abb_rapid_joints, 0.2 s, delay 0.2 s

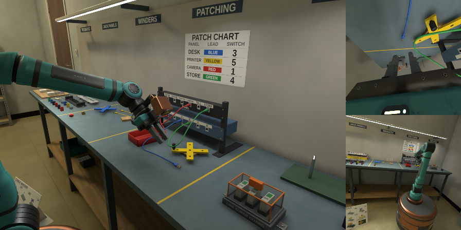R joints 56 -12 121 -45 54 80, 255 -523 932, -28 -63 -73, 91 -41 1, 28. Base. Camera -508 -619 1284, 95 7 -31, 7 -100 0
MoveAbsJ [56.2,-11.5,120.5,-45.4,54.1,80.4], vmax, fine, tool0;
g_MoveTo 28.2;
Set_base [0.0,0.0,0.0];

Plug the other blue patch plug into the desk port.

MoveAbsJ [57.3,-10.3,120.3,-45.5,58.6,85.6], vmax, fine, tool0;
Set_base [0.1,0.0,0.0];
